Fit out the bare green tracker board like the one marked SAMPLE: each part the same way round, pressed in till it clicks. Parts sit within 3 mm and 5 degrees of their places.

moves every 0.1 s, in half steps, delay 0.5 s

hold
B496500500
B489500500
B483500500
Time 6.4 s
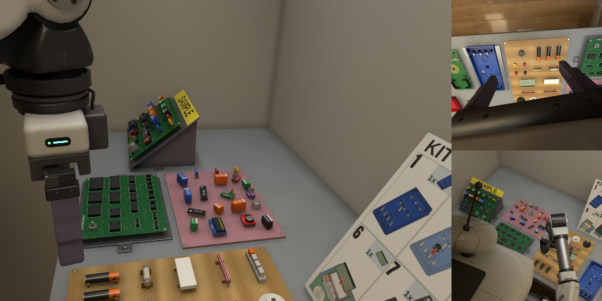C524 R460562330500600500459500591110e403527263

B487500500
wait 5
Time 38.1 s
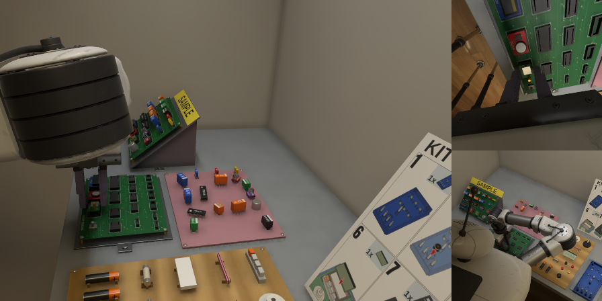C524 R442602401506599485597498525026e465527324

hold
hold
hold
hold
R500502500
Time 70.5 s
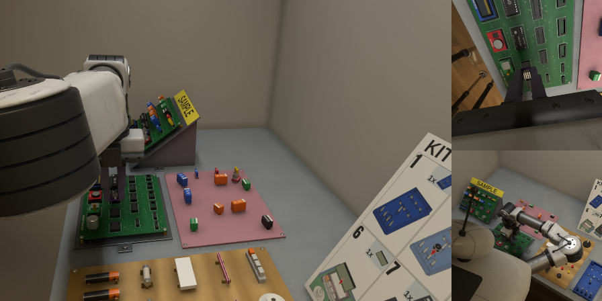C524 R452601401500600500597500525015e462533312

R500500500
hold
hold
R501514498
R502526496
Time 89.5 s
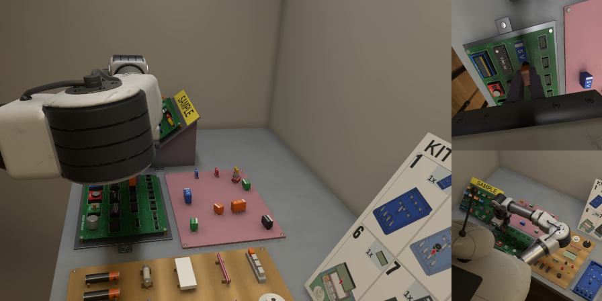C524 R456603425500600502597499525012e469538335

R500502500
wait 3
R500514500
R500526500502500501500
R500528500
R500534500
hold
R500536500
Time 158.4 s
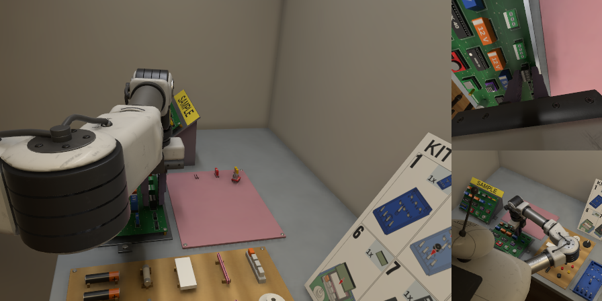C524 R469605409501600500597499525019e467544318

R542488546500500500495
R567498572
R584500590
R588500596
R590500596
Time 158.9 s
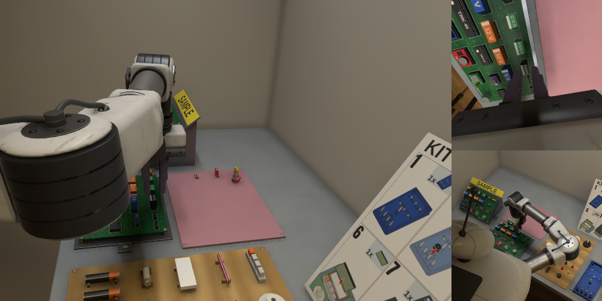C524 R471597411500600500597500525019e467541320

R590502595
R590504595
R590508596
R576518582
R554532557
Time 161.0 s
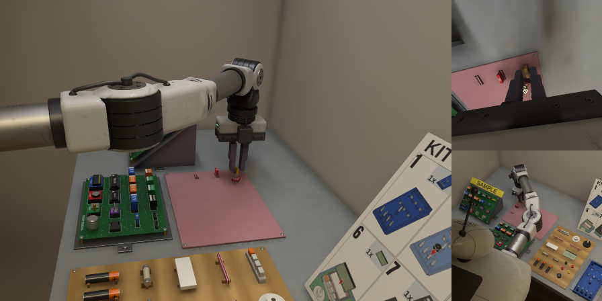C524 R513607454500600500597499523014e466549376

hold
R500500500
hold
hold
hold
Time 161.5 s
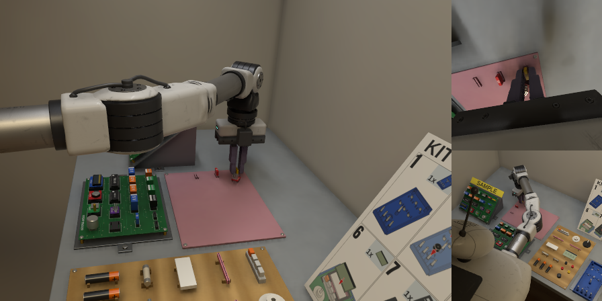C524 R513607454501600500597499523004e466549376

R500470500
R499442497
R489446485
R478476465
R460494435
R445498409
R433498396e518500369
R431498395499498502500
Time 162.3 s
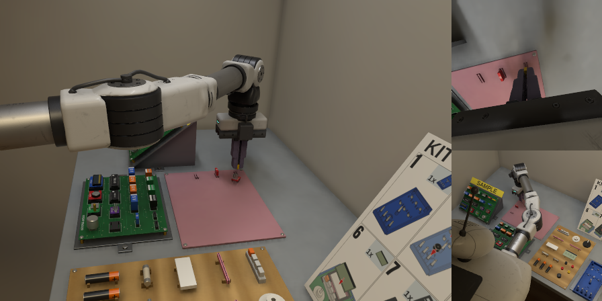C524 R512600454501600501597499523004e466545374

R433500396
R433500396
R432500393
R434500394
R433502396499498502500
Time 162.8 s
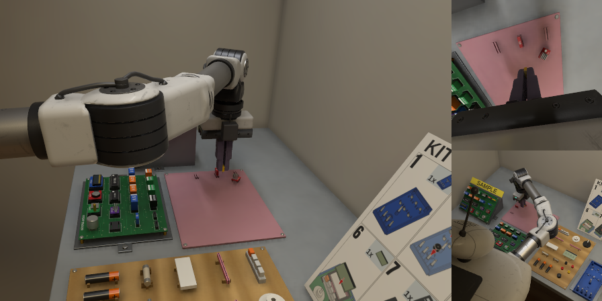C524 R500599434501600501597498523004e471543345

R435506401
R451512425
R470516453
R489518476
R497516486
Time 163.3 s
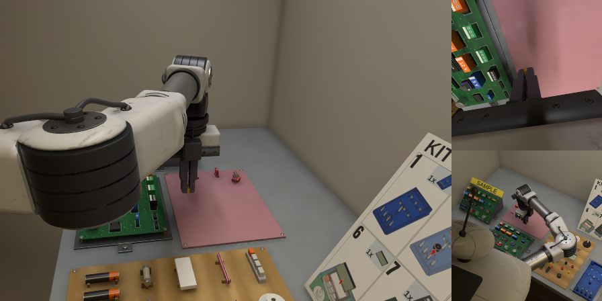C524 R483599408501600500597499524004e465542316

hold
R501504498
hold
hold
hold
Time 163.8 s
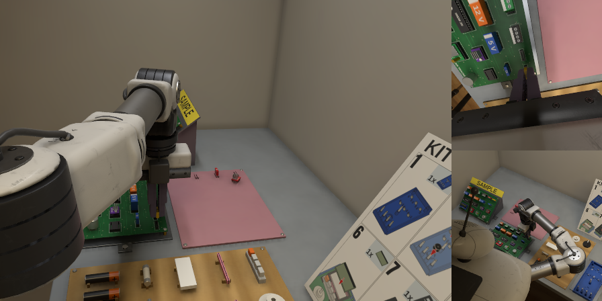C524 R474602393500600500597500525004e460543304

R501512498
R502524496
R501528498
R500532500
hold
hold
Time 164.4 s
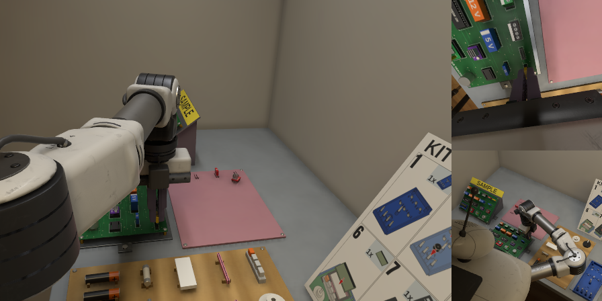C524 R474603393500600500597500525004e460544303

hold
R502524501499500502507
hold
hold
hold
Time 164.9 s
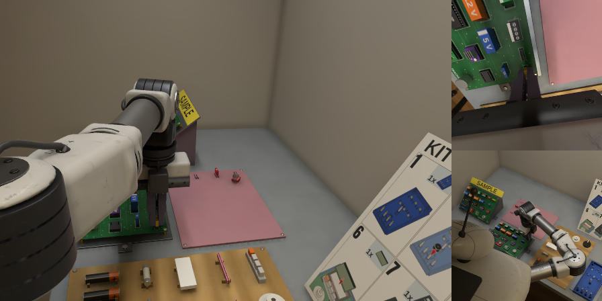C524 R474605393501600500597499525004e460545303

R500522500500500500507
hold
hold
R502514501
R502508501
R502502501
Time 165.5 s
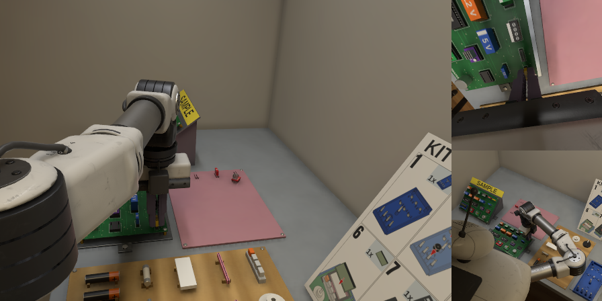C524 R474606393500600500597500525005e460545303

R502498501
hold
hold
R502496501500500500510
R502496501500500500508
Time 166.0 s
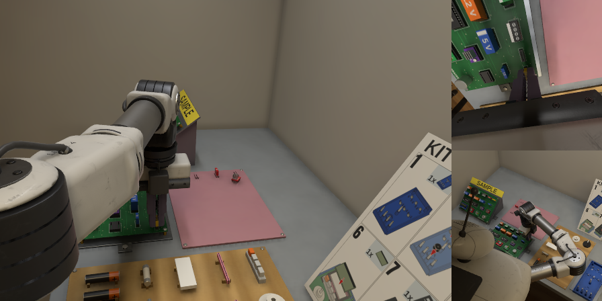C524 R474606393500600500597500525005e460545303

hold
hold
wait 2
R498492499
R498474499
R508468508500496500500
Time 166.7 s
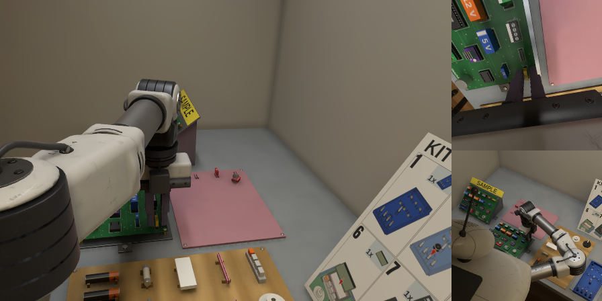C524 R474605393500600500597500525013e460545303

R520476526500488500500
R538490553500474500517
R558496583500460500500
R574500603500450500500
R580500610500446500500
R581500612501446498500
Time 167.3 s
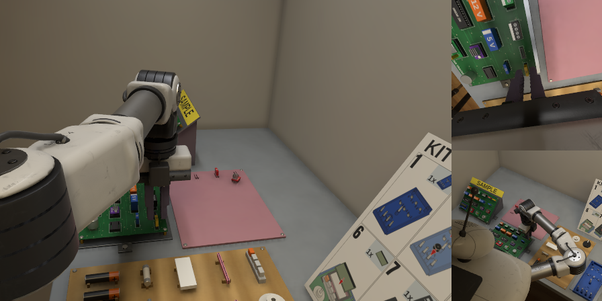C524 R475600394500600500596500527013e461542305

R579500611501446498500
R579504611501446498500
R582506610501446498500
R569510594501454498500
R548516566501468498500
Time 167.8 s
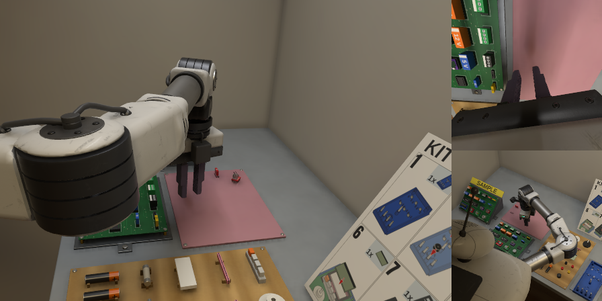C524 R491599416499600500579501561030e470544332

R526516535501482498500
R513510514
hold
R501500498501500498500
hold
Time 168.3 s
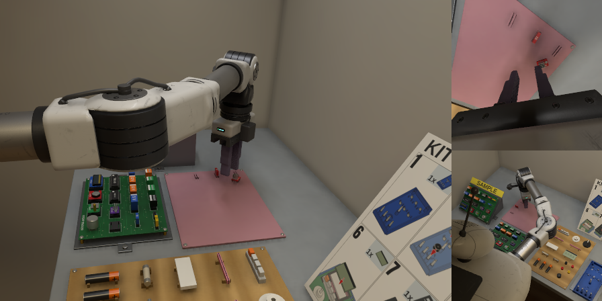C524 R510600442499600500546501589030e469546363

R500500500
hold
hold
hold
R500510500500498500500
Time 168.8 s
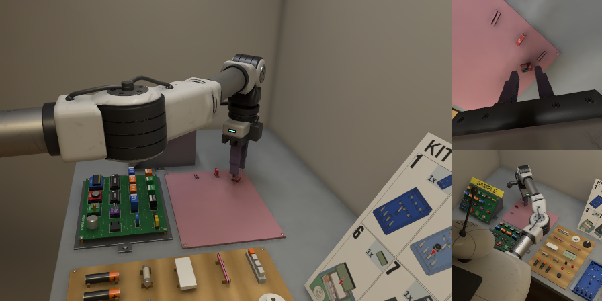C524 R512602445500600500541500591030e469547366

R500520500
R500528500
R500526500
R500518500
R500510500
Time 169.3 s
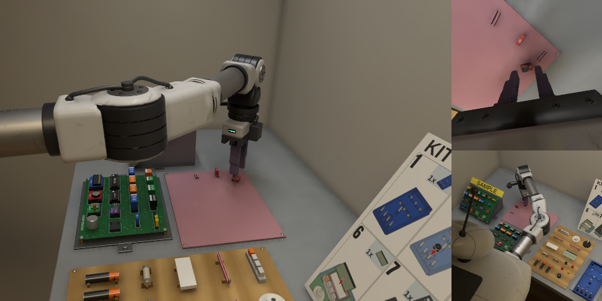C524 R512603445501600500541500591030e469547366

hold
hold
R500500500500500500471
hold
hold
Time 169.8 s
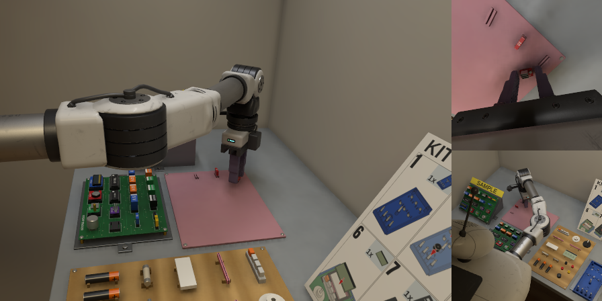C524 R512608445500600500540500592030e469550366

hold
hold
hold
hold
hold
R488470486500516500500
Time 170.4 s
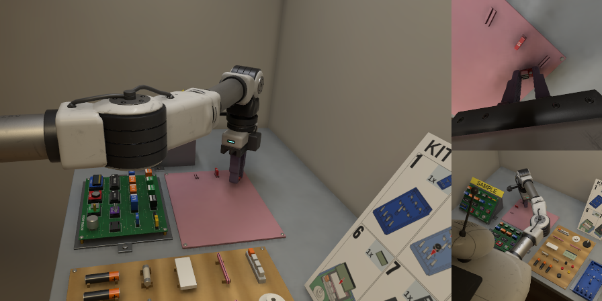C524 R512608445500600500540500592021e469550366

R473442471500536500500
R450436449502564501500
R429454431501588503500e509476402
R419476418499602502500e505486391
R416492417499604502500
R416500417499606502500
R415500419501606503500
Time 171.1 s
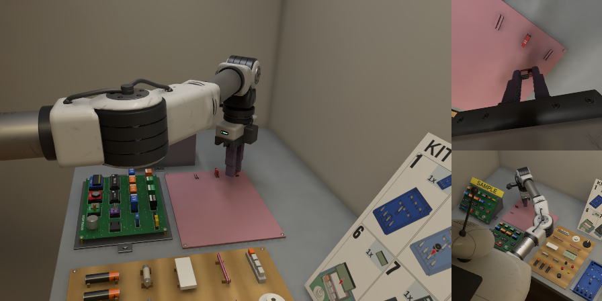C524 R507599440501600501561499579021e470545357

R415500419501606503500
R415500419501604503500
R418500418499604502500
R418500418499606502500
R418502418499606502500
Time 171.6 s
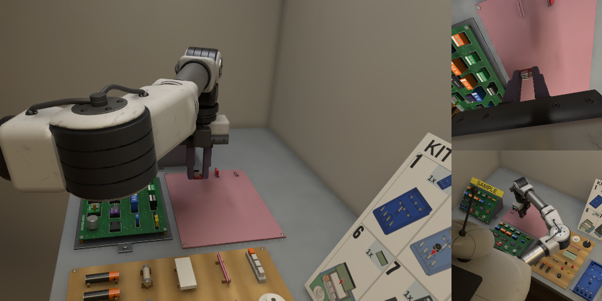C524 R486596419501600501600499500021e469541330

R420504421499600502500
R438508441499576502500
R461512464501548503500e479500463
R483522484499524502500
R493530495
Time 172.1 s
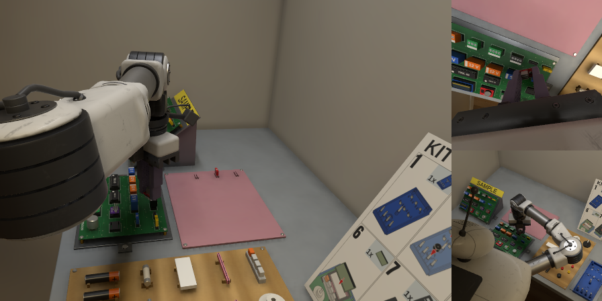C524 R465597399502600501561500420021e461535308

R500528500
R502520501
hold
hold
hold
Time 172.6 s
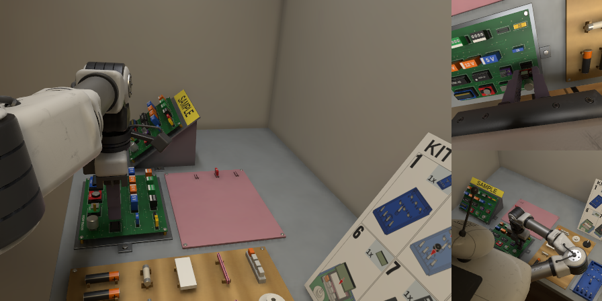C524 R455601390501600500525500403021e456534300

R500500500
hold
hold
hold
R498500499
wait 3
R499514502
R498526504
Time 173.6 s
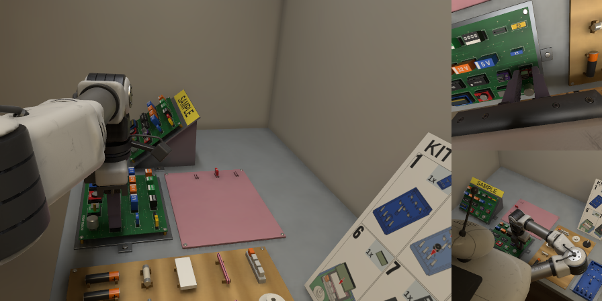C524 R455604390501600500525500403021e457535300

R499528502
R500526500
R500524500
hold
hold
R500516500
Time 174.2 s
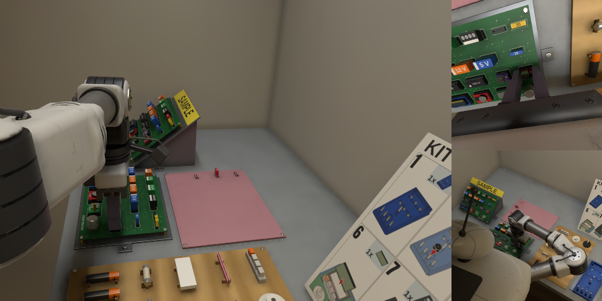C524 R455606390501600500525500403021e457536301

R500508500
R500504500
R500498500
hold
hold
R500498500502500501510
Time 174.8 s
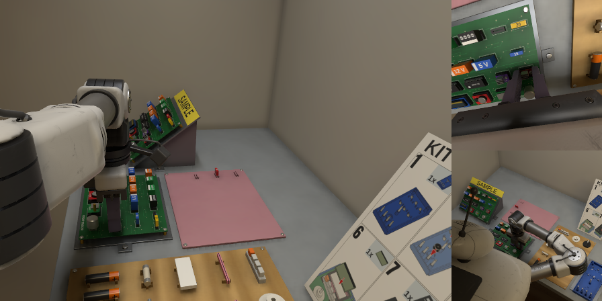C524 R455606390501600500525500403021e457536300

R500498500502500501506
R500498500500500500500
hold
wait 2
R500496500
R500476500
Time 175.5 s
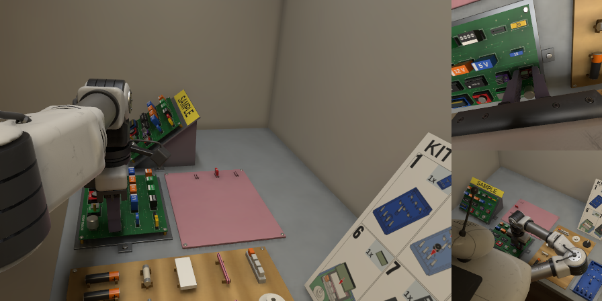C524 R455606390501600501525501403021e457536300

R502458501500498500500
R513462514500488500500
R526480535500474500487
R547494568500452500500
R566498591500434500500
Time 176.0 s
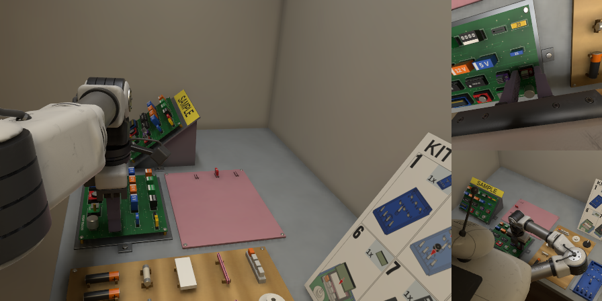C524 R455604390501600500525500403027e457535300

R576500604500424500500
R577500606500422500500
R577500606501422498500
R579500607501422498500
R579502607501422498500
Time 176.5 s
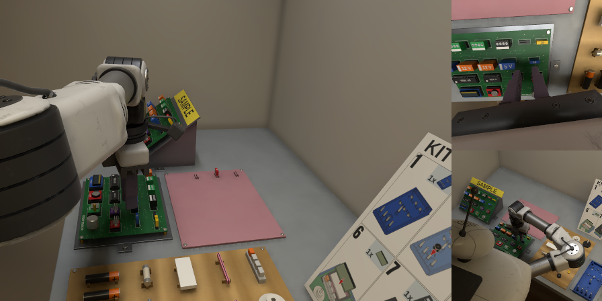C524 R464598402500600500553500415014e462535311

R577502606501422498500
R577504606501422498500
R575508601501426498500
R558520579501442498500
R536528548501464498500
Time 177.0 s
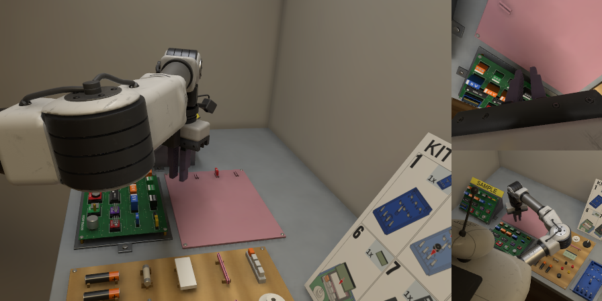C524 R484598429500600500595500468014e470540339

R519520521501484498500
R508508508501494498500
hold
hold
hold
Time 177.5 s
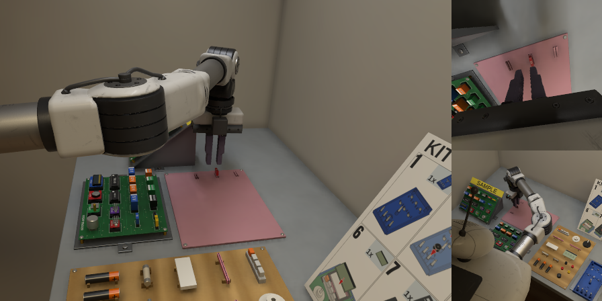C524 R500601450499600500597501522014e469544365

R500510500502506501500
R500520500502508501500
R501526498500506500500
R501522498
R500516500
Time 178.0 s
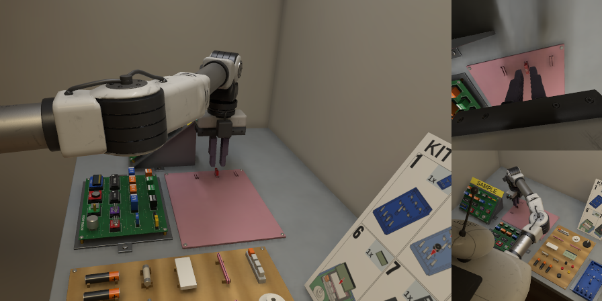C524 R501602451500600500597500525014e469545366

R500510500
hold
hold
R500500500500500500486
hold
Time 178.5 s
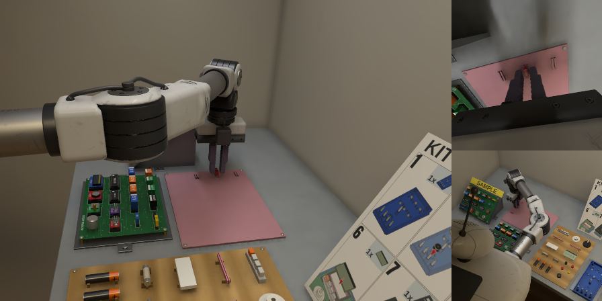C524 R501607451500600500598500521014e469548366

hold
hold
hold
hold
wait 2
R491470485
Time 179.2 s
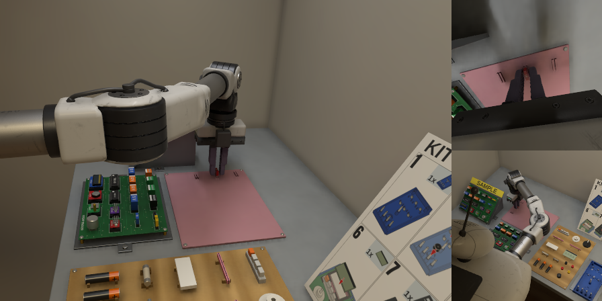C524 R501608451500600500598500521005e469548366

R478444465
R456440434
R449460409500498500500e510484394
R444482396e506496383
R441494393499498502500e498494386
R438498394
R438500394499498502500
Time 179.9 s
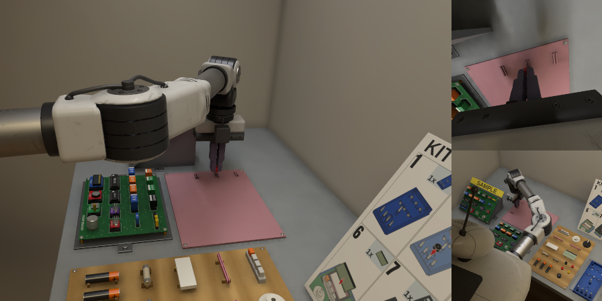C524 R498601446501600501598499521004e470543357

R440504395
R442506400499498502500
R456510425499498502500
R471514451
R488520477
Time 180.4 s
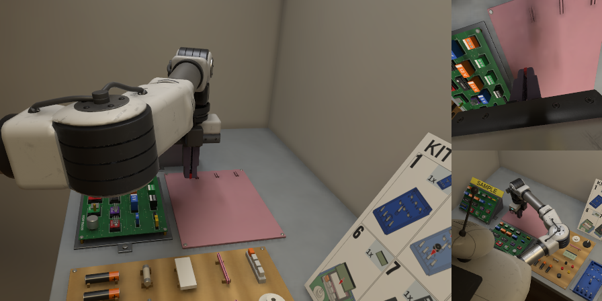C524 R483597421501600501597499523004e469541328

R497520492
R499518497
R502514496
R502508494
hold
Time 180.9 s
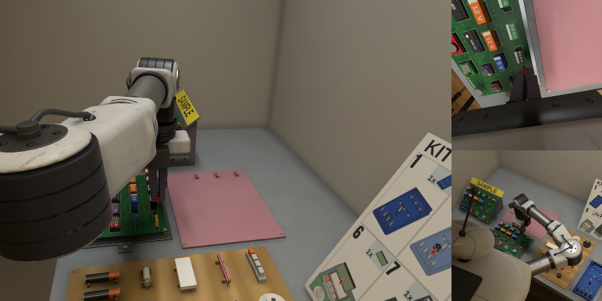C524 R472600401500600501597499524004e463542311

hold
hold
hold
R500514500
R498526499
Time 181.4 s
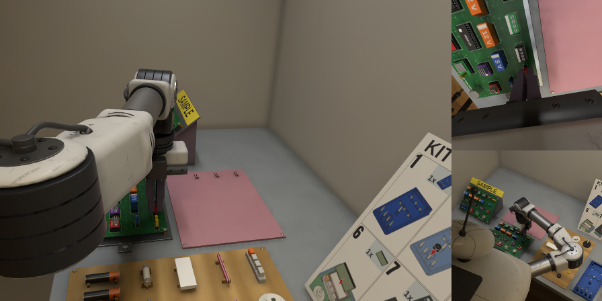C524 R472603400500600500597500524004e463543310

R500528500
R500532500
hold
R500530500
hold
hold
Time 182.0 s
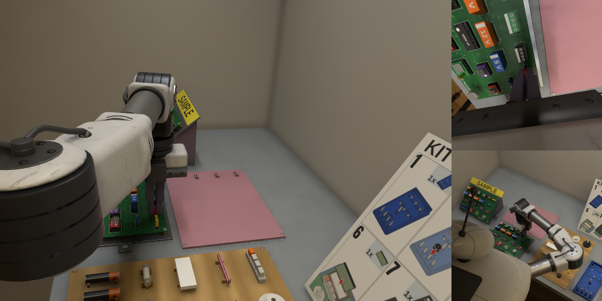C524 R472605400501600501597499524004e463544310

R500526500499498502507
hold
R500526500499500502500
hold
hold
hold
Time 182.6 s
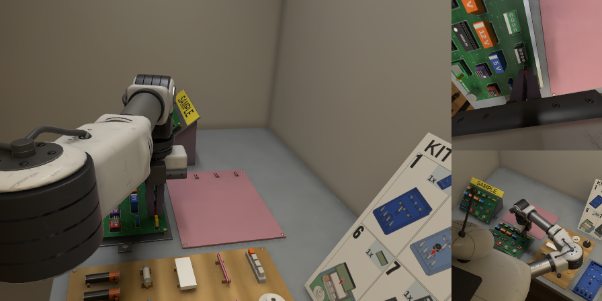C524 R472605400501600501597499525004e463544310

hold
R500516500
R500508500
R500504500
R500498500
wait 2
R500498500500500500510
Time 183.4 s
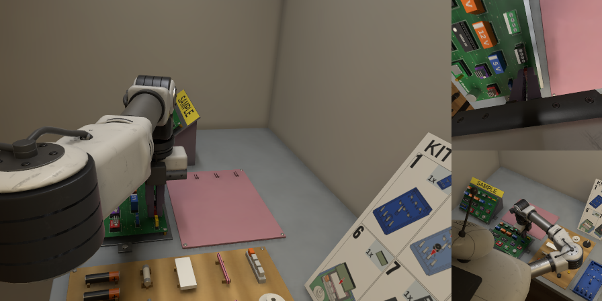C524 R472606400500600500597500525004e463545310

R500498500500500500508
hold
hold
R500494500
R502468501
R499438502
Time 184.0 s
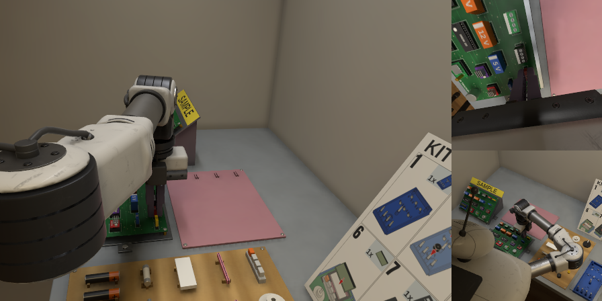C524 R472606400500600500597500525013e463544310

R489420506e498466506
R471418516500500500540
R447422532500500500540
R428424543500500500540
R418428550500500500540
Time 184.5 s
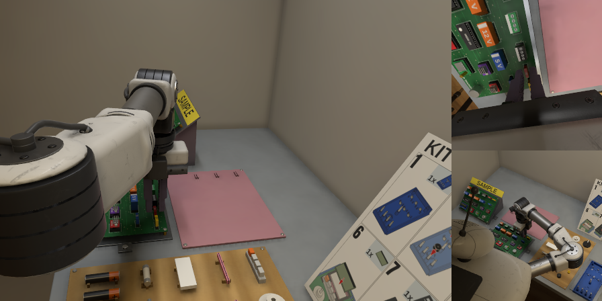C524 R472599400500600500597500525012e463541310

R416434549500500500532
R415442551
R419446548499500502500
R439456537
R464466524
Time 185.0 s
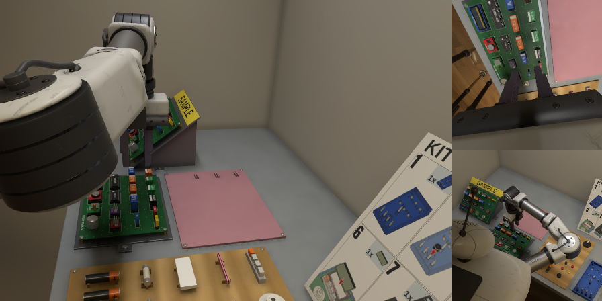C524 R458579409501600501597499525042e464530319

R485482509
R495492502
hold
hold
hold
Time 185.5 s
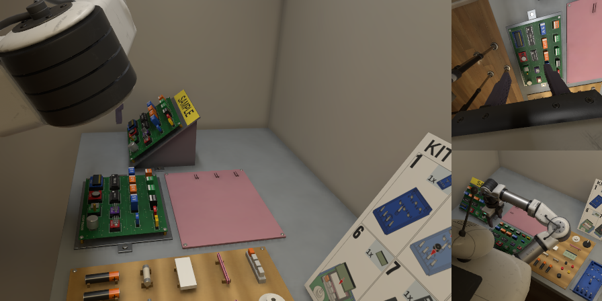C524 R441566420500600500597500525060e464520333

hold
hold
hold
hold
hold
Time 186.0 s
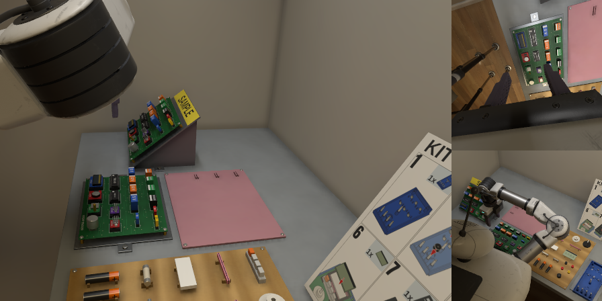C524 R440565420500600500597500525060e464519333

hold
hold
hold
hold
hold
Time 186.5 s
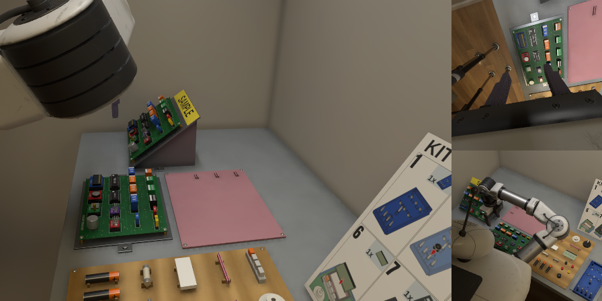C524 R440565420500600500597500525060e464519333

done
